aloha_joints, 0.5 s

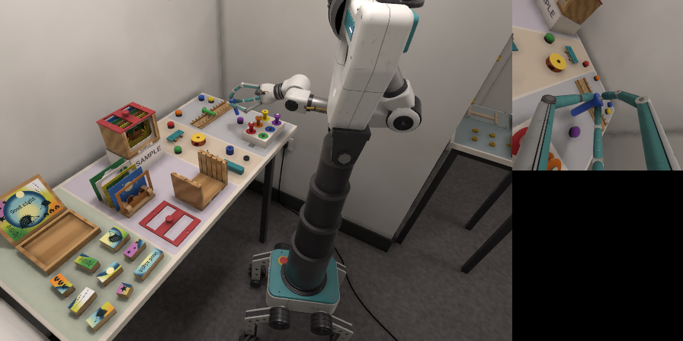R joints -42 -1 15 132 -2 -26 71, 370 -421 956, 87 -26 -42, -5 -89 46, 18, tips 0 -15 198, 13 8 199, -13 8 199. Torso joints 513. Base. Camera 180 680 1595, 5 -74 -68, -99 -11 4
[-0.735, -0.023, 0.256, 2.300, -0.032, -0.445, 1.242, 0.10, 0.000, -0.015, 0.198, 0.013, 0.008, 0.199, -0.013, 0.008, 0.199, 0.513, 0.000, 0.000, 0.000]

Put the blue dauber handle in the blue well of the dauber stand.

[-0.970, -0.176, 0.280, 2.217, 0.020, 0.125, 1.153, 0.02, 0.000, 0.003, 0.192, -0.011, -0.006, 0.188, 0.011, -0.005, 0.188, 0.513, 0.000, 0.000, 0.000]
